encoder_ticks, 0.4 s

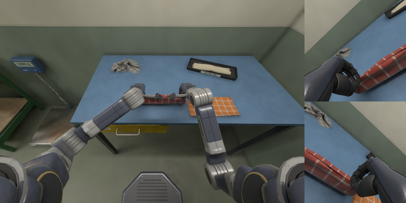R joints 25 21 -36 107 1 -75 14, 547 -171 949, 23 0 -97, 97 0 23, 0, tips 16 43 122, 21 56 125, 4 55 125, -13 51 122, -28 53 110. L joints 27 44 -74 101 3 -81 55, 545 59 947, 23 0 -97, -97 0 -23, 0, tips 16 -44 122, 21 -58 125, 4 -56 124, -13 -53 122, -27 -56 109. Torso joints 609. Base. Head 0 52. Camera 109 0 1463, 61 0 -79, 0 -100 0
2333,2285,1644,3268,2059,1199,2211,0,16,43,122,21,56,125,4,55,125,-13,51,122,-28,53,110,2352,2550,1212,3201,2078,1125,2676,0,16,-44,122,21,-58,125,4,-56,124,-13,-53,122,-27,-56,109,609,0,0,2048,2048,2640

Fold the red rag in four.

2380,2106,1635,3332,1994,1356,2147,0,17,54,118,21,48,122,5,52,123,-13,51,122,-28,53,110,2454,2445,1075,3260,1909,1183,2724,0,17,-52,118,20,-50,122,4,-56,124,-13,-53,122,-27,-56,109,608,0,0,2048,2048,2640
